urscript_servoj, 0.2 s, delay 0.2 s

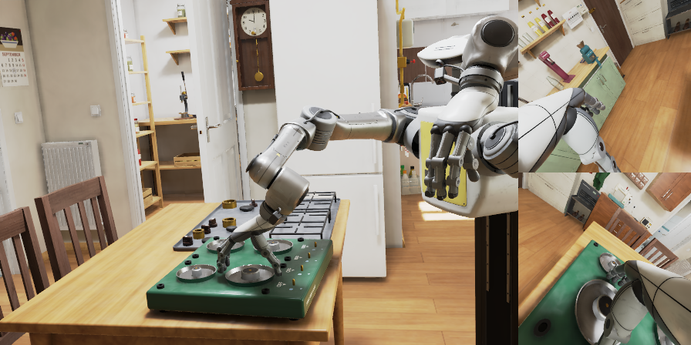R joints 103 5 -99 44 -101 82 -82, 718 110 80, 0 -3 -100, 80 -60 2, 104, tips 8 -20 127, 25 122 129, 7 123 130, -11 122 126. L joints 40 129 -32 121 95 -62 58, 472 571 352, 0 -1 -100, -85 -53 1, 104, tips 9 10 133, 25 -112 135, 6 -113 135, -11 -113 131. Torso joints 588. Base. Camera 959 1299 539, -23 -96 -18, -97 25 -8
servoj([1.8037, 0.0866, -1.7314, 0.7677, -1.7673, 1.4264, -1.4249]) # right
rq_move(0) # right
set_thumb([0.008, -0.020, 0.127]) # right
set_index([0.025, 0.122, 0.129]) # right
set_middle([0.007, 0.123, 0.130]) # right
set_ring([-0.011, 0.122, 0.126]) # right
servoj([0.6939, 2.2595, -0.5556, 2.1132, 1.6648, -1.0744, 1.0165]) # left
rq_move(0) # left
set_thumb([0.009, 0.010, 0.133]) # left
set_index([0.025, -0.112, 0.135]) # left
set_middle([0.006, -0.113, 0.135]) # left
set_ring([-0.011, -0.113, 0.131]) # left
set_torso([0.588])
set_base([0.000, 0.000, 0.0000])

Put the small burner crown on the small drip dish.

servoj([1.8326, 0.1046, -1.7182, 0.7785, -1.7518, 1.4469, -1.4406]) # right
set_thumb([0.007, -0.024, 0.126]) # right
set_index([0.025, 0.126, 0.126]) # right
set_middle([0.006, 0.126, 0.127]) # right
set_ring([-0.011, 0.127, 0.123]) # right
set_base([0.000, 0.000, 0.0001])
